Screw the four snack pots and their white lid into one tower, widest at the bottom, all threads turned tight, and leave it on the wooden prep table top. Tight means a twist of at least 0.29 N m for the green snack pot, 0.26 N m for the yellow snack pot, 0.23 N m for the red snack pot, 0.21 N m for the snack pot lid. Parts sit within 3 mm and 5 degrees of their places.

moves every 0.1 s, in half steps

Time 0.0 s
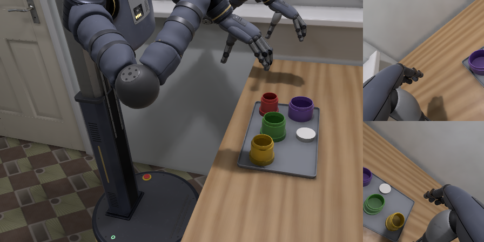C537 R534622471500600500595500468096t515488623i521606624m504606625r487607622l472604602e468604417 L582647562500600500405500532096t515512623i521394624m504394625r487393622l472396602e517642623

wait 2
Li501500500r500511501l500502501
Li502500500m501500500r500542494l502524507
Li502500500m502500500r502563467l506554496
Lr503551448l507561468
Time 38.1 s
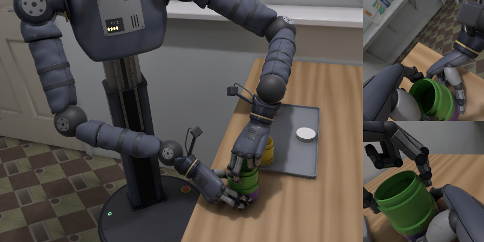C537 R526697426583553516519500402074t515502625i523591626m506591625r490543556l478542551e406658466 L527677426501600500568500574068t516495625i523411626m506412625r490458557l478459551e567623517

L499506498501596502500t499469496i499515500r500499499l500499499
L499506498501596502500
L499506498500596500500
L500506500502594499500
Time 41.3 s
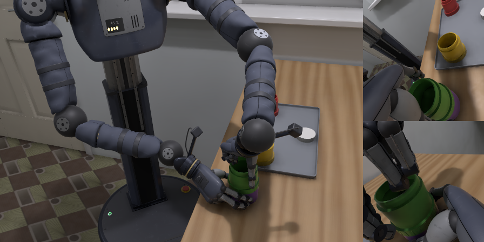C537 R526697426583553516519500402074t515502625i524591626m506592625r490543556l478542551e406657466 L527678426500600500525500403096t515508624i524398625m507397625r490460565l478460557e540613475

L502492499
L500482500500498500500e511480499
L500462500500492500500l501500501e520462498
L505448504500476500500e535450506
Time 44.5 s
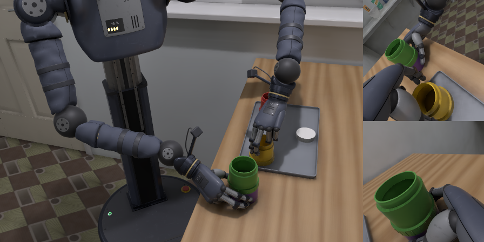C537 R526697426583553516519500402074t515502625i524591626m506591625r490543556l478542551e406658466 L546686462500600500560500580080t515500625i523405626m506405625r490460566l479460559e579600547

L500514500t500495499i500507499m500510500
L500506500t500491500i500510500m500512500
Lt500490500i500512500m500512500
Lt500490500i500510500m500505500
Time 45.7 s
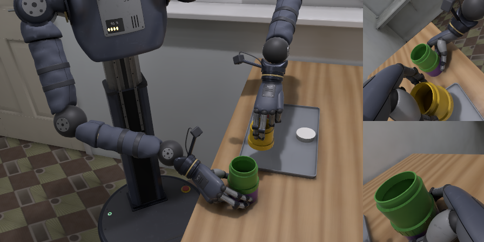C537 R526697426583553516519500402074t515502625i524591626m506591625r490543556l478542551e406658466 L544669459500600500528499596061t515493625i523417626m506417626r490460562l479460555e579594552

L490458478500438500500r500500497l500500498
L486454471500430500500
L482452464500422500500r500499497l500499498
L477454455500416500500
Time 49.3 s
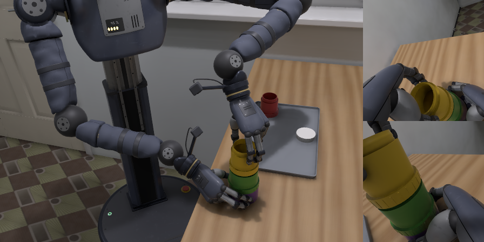C537 R526697426583553516519500402074t516502625i524590626m506591625r490543556l478542551e406658466 L527662425500600500459500591060t517493625i524419625m506418625r490457556l478458551e572594505

L502504499498534501500e511490524
L502504499500534500500
L502504499499534498500
L502504499497532499500
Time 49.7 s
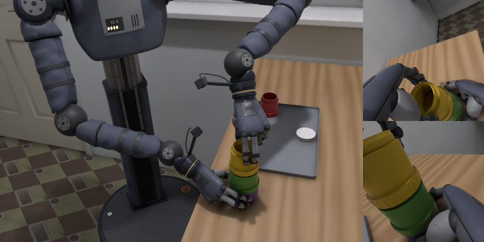C537 R526697426583553516519500402074t516502625i524590626m506591625r490543556l478542551e406657467 L527662425500600500486500599060t517493625i524419625m506418625r490457556l478458551e574592509

L502504499498528501500
L502504499500528500500t499468495m500515497
L502504499500528500500
L502504499500526500500
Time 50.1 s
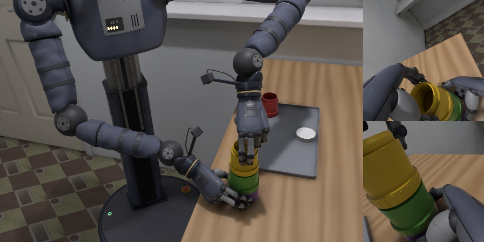C537 R526697426583553516519500402074t516502625i524590626m506591625r490543556l478542551e406657467 L527662425500600500506500600060t516493625i524419625m507418625r490457556l478458551e575590511

L502504499500526500500
L500506500500528500500e501488502
Re499504498 L500506500498532501500e501478497
L500506500500542500500e499464489
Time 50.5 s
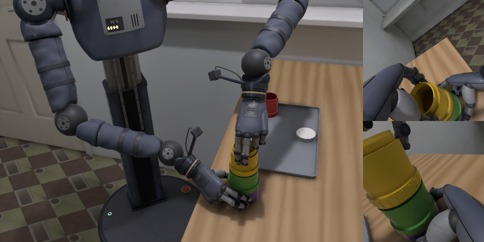C537 R526697426583553516519500402074t516502625i524590626m506591625r490543556l478542551e407657467 L527662426499600500528500596060t516493624i524419625m507418625r490457556l478458551e576587512

Re499502498 L500506500500550500500e494462485
L501506497499552498500
L502504499499554498500
Rt500530498i499484500m500485498 L502506499500558500500
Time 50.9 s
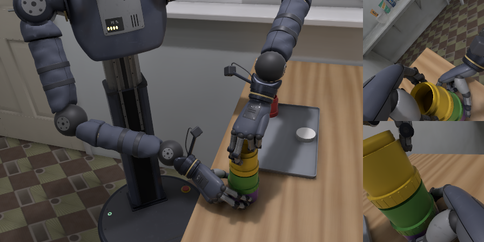C537 R526697426583553516519500402074t516502625i523590626m506591625r490543556l478542551e406657467 L527662425501600500562499578060t516493624i524419625m507418625r490457556l478458551e575583509

L499506498499562503500
L498506501499560503500
L498506501498550501500
L499504498500540500500
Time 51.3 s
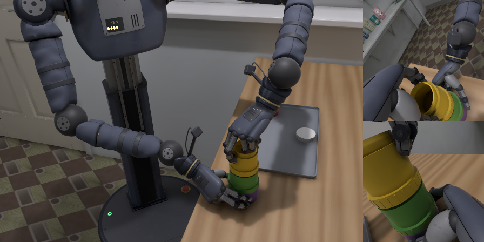C537 R526697426583553516519500402074t516502625i524590626m506591625r490543556l478542551e406657467 L527662426500600499587500549060t516493624i524419625m507418625r490457556l478458551e573590506

L499504498500536500500
L499506498500536500500e487510477
Rt498530498 L500504500500536500500
L498506501500536500500
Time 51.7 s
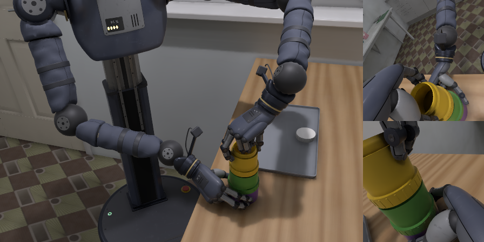C537 R526697426583553516519500402074t516502625i524590626m506591625r490543556l478542551e406657467 L526662426500600500597500525060t516493624i524419625m507418625r490457556l478458551e571592502

L498506501501534502500
L500504500501534502500
L499504498500534500500
L499504498500536500500e482500471
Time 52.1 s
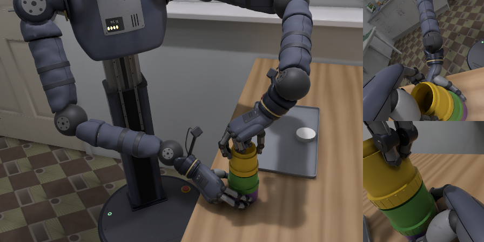C537 R526697426583553516519500402074t515502625i524590626m506591625r490543556l478542551e406657467 L526662426500600500600500501060t516493624i524419625m507418625r490457556l478458551e568594497

L500504500500536500500
L499504498500542500500
L499506498500566500500
L500506500500590500500e443504435
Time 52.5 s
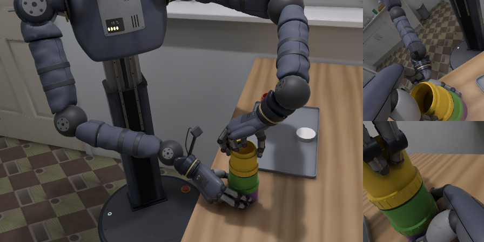C537 R526697426583553516519500402074t515502625i524590626m506591625r490543556l478542551e406658466 L526662426499600499592500461060t516493624i524419625m507418625r490457556l478458551e562594489

L498506501500600500500
L498506501501602497500
L501506502501602497500e441490448
L501506502500598500500
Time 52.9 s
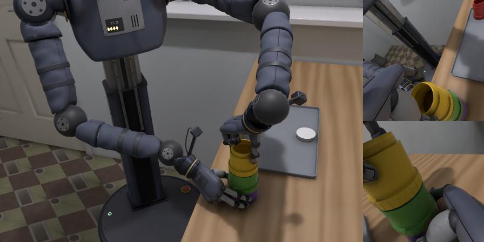C537 R526697426583553516519500402074t515502625i524590626m506591625r490543556l478542551e406657467 L527662427500600499542499409060t516493624i524419625m507418625r490457556l478458551e550593476

L500504500500580500500
L499504498502556499500
L499504498502530499500
hold
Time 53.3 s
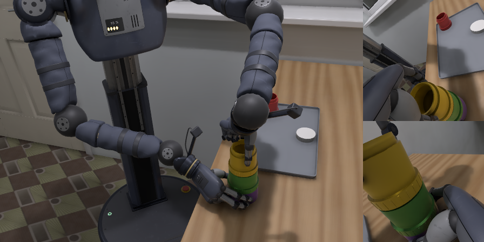C537 R526697426583553516519500402074t515502625i524590626m506591625r490543556l478542551e406657467 L527662427500600500510500400060t516493624i524419625m507418625r490457556l478458551e545592472

hold
L500500500500500500500
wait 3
Lt500474497i499512499m500513497
L499502498t500490500i499504500m500505499
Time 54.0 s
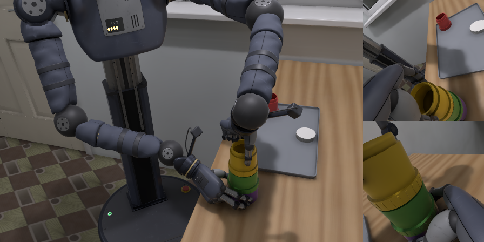C537 R526697426583553516519500402074t515502625i524590626m506591625r490543556l478542551e406657467 L527662427500600500510500400060t516493624i524418625m507418625r490457556l478458551e545592472

L497502499500502500500t500501500i500499500m500499500
Lt500502500i500498500m500498500
Lt500503500i500497500m500497500
Lt499504500i500496500m500496500
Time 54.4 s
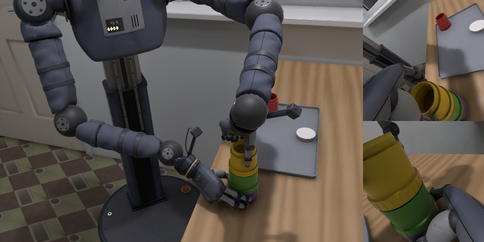C537 R526697426583553516519500402074t515501625i524590626m506591625r490543556l478542551e406657467 L526662427500600500509500400067t516496625i524415626m507415625r490457556l478458551e545592472

Rt501530498i499484500 L500502500t499508500i500489500m500490500r500501502l500501501
Lt499504500i500491500m500492500r500502506l500502505
Lr500501505l500501504
Lr500501503l500501503
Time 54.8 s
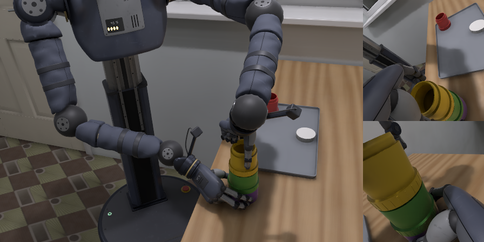C537 R526697426583553516519500402074t515501625i524590626m506591625r490543556l478542551e406657466 L526662427500600500509500400081t515501625i524406626m507406625r490459561l478460555e545592472

Lt500499500r500502504l501502503
L502500499
L503498496500498500500l501501502
L503498496500476500500r500500502l500500501
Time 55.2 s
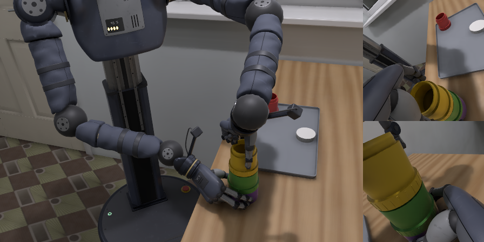C537 R526697426583553516519500402074t515501625i524590626m506591625r490543556l478542551e406657466 L527662426500600500511500401080t515501625i524406626m507406625r490461564l479462558e545592472

L501500497500448500500l500499501
L502502499500420500500r500499501e532508528
L503500501500398500500r500499501l500499501
L503498501498388501500
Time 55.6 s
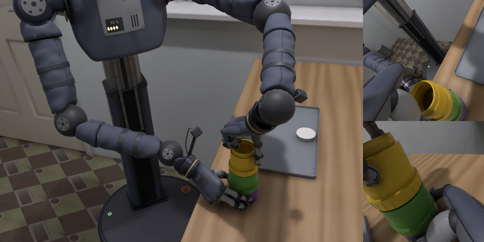C537 R526697426583553516519500402074t515501625i524590626m506591625r490543556l478542551e406657467 L527662426500600500568500427080t515501625i524406626m507406625r490460566l478461559e551594477

L503500501498386501500e574502571
L500498500500386500500
Rt502530498m499485498 L500500500500384500500
L500500500498384501500e563488593
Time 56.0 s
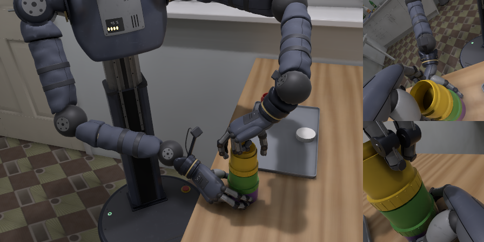C537 R526697426583553516519500402074t515501625i524590626m506591625r490543556l478542551e406657466 L527663426501600501600499504080t515501625i524406626m507406625r490460566l478461559e566595494

L499498503497388502500
L498498501497404502500
L497498499499422503500e523466545
L497500499500430500500e513450523
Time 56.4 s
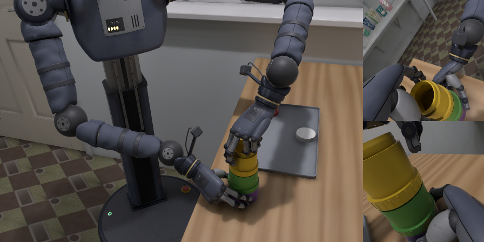C537 R526697426583553516519500402074t515501625i524590626m506591625r490543556l478542551e406657466 L527662426500600500576500566080t515501625i524406626m507406625r490460566l478461559e574589508

L500500500500436500500
L498500501498442501500
L498500501499446503500e506494510
Re501500502 L498498501501448502500e505522513
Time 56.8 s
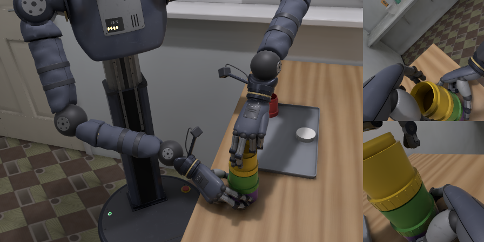C537 R526697426583553516519500402074t515501625i524590626m506591625r490543556l478542551e406657467 L527662426500600500546500589080t515501625i524406626m507406625r490460566l478461559e575583511

L500502500502442499500e505550518
L499500498500428500500e500570512
L501498497498416501500e491580500
L503498498499412498500
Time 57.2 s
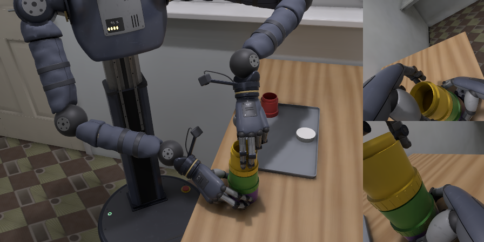C537 R526697426583553516519500402074t515501625i524590626m506591625r490543556l478542551e406657467 L527662426499600500488500599080t515501625i524406626m507406625r490460566l478461559e575596513

L502500499499412498500m499501500
L499500498499424498500t500491500i500509500m499509500
L497500499500446500500t500489500i500511500m500512500
L499500498502468499500t500489500i500511500m500512500
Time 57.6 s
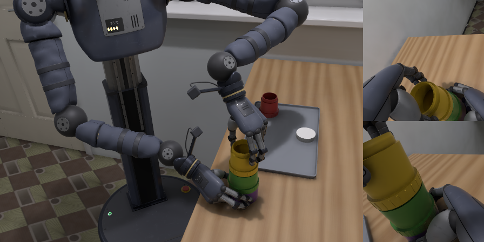C537 R526697426583553516519500402074t515501625i524590626m506591625r490543556l478542551e406658467 L527662426499600499443500582064t515494625i524415626m506415625r490460566l478461559e571603505

Lt500495500i500504500m500505500
Lt501499500i499500500m500501500
L500500500500500500500t502487500i499505500m500506499r500500498l501500499
Lt502474497i499511499m500512497r500500497l501500497
Lt503468495i499515498m499515496
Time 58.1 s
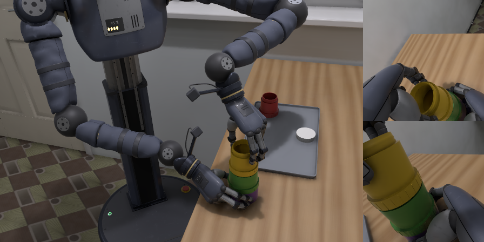C537 R526697426583553516519500402074t515501625i524590626m506591625r490543556l478542551e406657467 L527662426500600499441500580061t515492624i524417626m506416625r490460564l479461557e570603503

L500502500500508500500r500500497l501500497
L500504500500520500500t503468494i498516498m500517496r500500497
L500506500500540500500t502468495l500500498
L500506500500562500500t501468495m500516497r500500497l500500498
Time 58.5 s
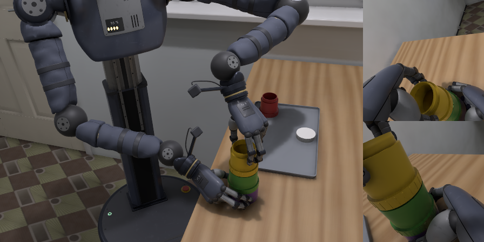C537 R526697426583553516519500402074t515501625i524590626m506591625r490543556l478542551e406657467 L527662426500600500459500591060t516492624i523417625m506417625r491460561l479461555e571602506

L501506502500578500500
L501506502500588500500r500499497l500499498
L501506502500592500500
L501506502501594502500
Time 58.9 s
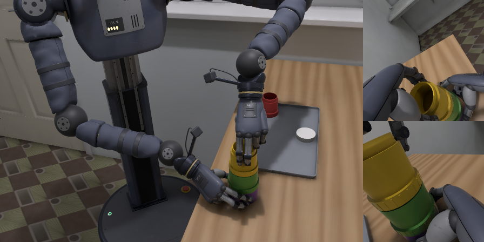C537 R526697426583553516519500402074t515501625i524590626m506591625r490543556l478542551e406658467 L527662426500600500522500597060t516492624i523417625m505417625r491459558l479460552e576597515

L500506500503588505500t500468494r499499498l500499499
L502506499503586505500
L503506501500596500500
L502506499496602497500
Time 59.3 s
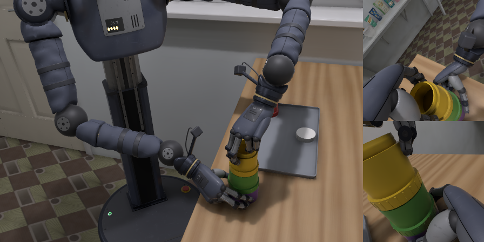C537 R526697426583553516519500402074t516501625i524590626m506591625r490543556l478542551e406658467 L527662426500600501579499562060t516492624i524417625m505417625r490458556l478459551e575597512

L502508499497600499500t499468495m501516497r500498499l500499499
L500508500500596500500
L500506500500596500500
L500506500500596500500
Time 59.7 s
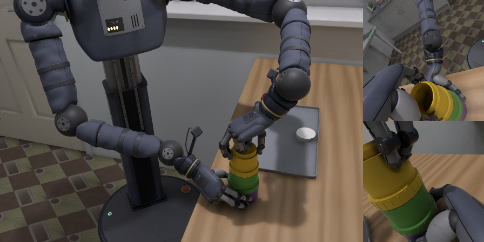C537 R526697426583553516519500402074t516501625i524590626m506591625r490543556l478542551e406658467 L527662426500600499600500496060t515492624i524417625m506416625r490457556l478458551e568601499

L502506499502596499500
L502506499502594499500
L499506498501590497500
L499506498501586497500
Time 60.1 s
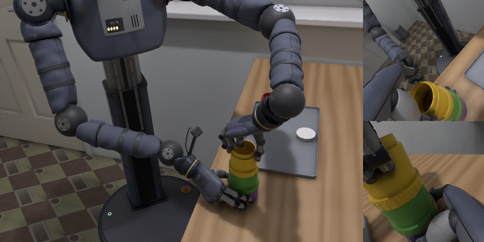C537 R526697426583553516519500402074t516501625i524590626m506591625r490543556l478542551e406658467 L527663426499600499575500434060t515492624i524417625m506416625r490457556l478458551e556602484

L502504499501574497500
L502504499500558500500
L501506497500548500500t497468494i500515498
Rt499531498m501486498 L499504498499542498500
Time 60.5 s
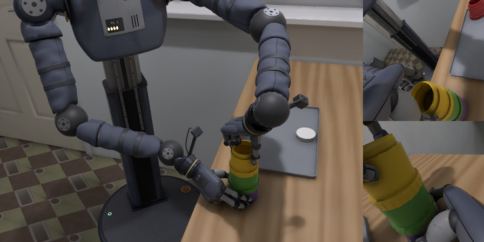C537 R526697426583553516519499402074t516501625i524590626m506591625r490543556l478542551e407658467 L527663426499600500547500411060t517492624i523417625m506417625r490457556l478458551e549601477

L500504500499530498500
L500504500499520498500
L500506500499516498500t494469494
L500506500500516500500
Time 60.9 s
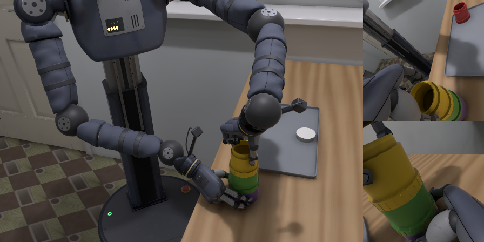C537 R526697426583553515518499402074t516501625i524590626m507591625r490543556l478542551e407658468 L527663426499600500531500405060t518491624i524417625m506417625r490457556l478458551e547601475

R500500500500500500500 L500500500500496500500
Lt493469494
hold
hold
